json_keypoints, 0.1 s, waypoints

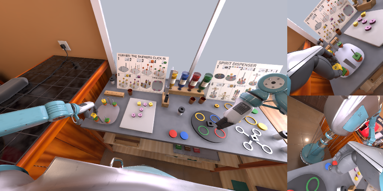R 347 -313 202, 0 0 -100, -59 81 0, 10, tips 15 29 124, 16 65 125, 6 44 74. L 369 369 87, 0 0 -100, -99 14 0, 19, tips 15 -27 125, 22 -60 126, 4 -63 125. Base. Head 9 49. Camera 111 12 621, 65 10 -75, 15 -99 0
{"right": {"points": [347.1, -312.9, 322.2, 356.1, -325.2, 202.2, 338.3, -300.8, 202.2], "thumb": [15.3, 28.9, 124.4], "index": [15.5, 64.6, 125.5], "middle": [6.1, 43.7, 74.5]}, "left": {"points": [369.8, 369.4, 206.7, 349.8, 371.9, 86.8, 388.7, 366.3, 86.6], "thumb": [15.4, -27.1, 124.5], "index": [21.8, -60.2, 125.9], "middle": [4.4, -62.8, 125.4]}, "base": [0.0, 0.0, 0.000], "head": [0.149, 0.849]}

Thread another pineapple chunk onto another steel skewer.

{"right": {"points": [347.1, -313.0, 322.2, 355.9, -325.0, 202.2, 338.5, -301.2, 202.2], "thumb": [14.5, 29.0, 124.8], "index": [14.9, 64.9, 125.9], "middle": [6.0, 43.6, 74.9]}, "left": {"points": [369.5, 369.9, 184.5, 356.8, 371.3, 64.5, 381.3, 367.4, 64.5], "thumb": [16.1, -41.0, 120.6], "index": [20.6, -51.0, 122.4], "middle": [4.6, -58.9, 123.8]}, "base": [0.2, -0.3, 0.000], "head": [0.164, 0.853]}
